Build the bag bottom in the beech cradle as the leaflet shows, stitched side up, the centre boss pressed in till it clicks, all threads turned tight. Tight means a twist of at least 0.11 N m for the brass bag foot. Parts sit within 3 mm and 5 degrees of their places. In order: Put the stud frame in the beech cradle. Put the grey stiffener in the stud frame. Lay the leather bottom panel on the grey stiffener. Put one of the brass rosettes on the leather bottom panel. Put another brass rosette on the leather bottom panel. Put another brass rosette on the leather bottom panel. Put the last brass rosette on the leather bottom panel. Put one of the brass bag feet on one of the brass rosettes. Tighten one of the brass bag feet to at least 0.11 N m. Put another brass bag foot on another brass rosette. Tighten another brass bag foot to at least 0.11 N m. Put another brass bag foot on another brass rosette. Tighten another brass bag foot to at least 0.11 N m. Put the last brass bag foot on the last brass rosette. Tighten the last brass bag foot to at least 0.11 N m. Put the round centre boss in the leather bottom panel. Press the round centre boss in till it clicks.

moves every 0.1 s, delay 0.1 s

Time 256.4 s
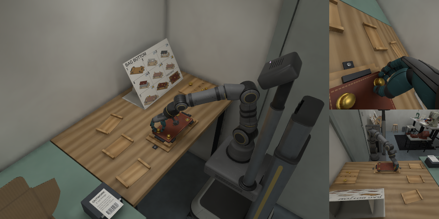C541 R494741486500600500401500516021t513522605i520556605m505556605e597678486

R500500501500504500500t500506500i500495500m500495500
R500500501500506500500i500493500
R500500501500509500500t500500499i500493500m500500499
R500500500500513500500t500503499i499499499m500498499
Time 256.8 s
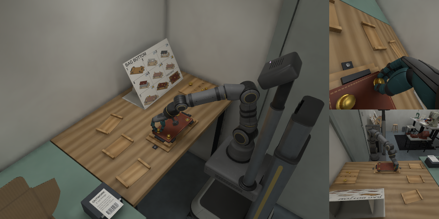C541 R494740486500600500402500519013t513526605i520551606m506552606e597678485

R500500500499524500500t501512497i499497498m500495498
R500500500500535500500t502518494i498494497m499492497
R500500501500542500500m499492497
R499500501501544500500t503518494i498492497m499491497e473507512
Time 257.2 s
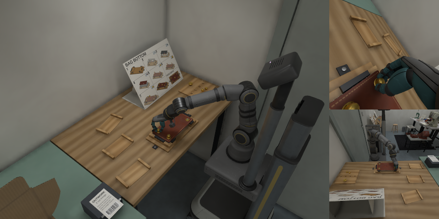C541 R494741486501600500409501542010t512528605i520550605m506552605e595679486

R499500502501543501500t503519493i498490496m500489496
R500500502500542501500t503521492i498489496m500488495
R500500501500542501500i498490496
R500500501500542500500t504521491m499489495
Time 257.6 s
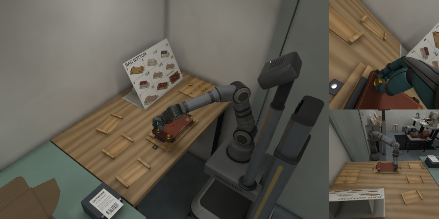C541 R494740486500600500439500579009t512529604i520549605m506551605e586681489

R500500501500542500500
R500500501500542500500
R501500501500541500500
R501500500500541499500
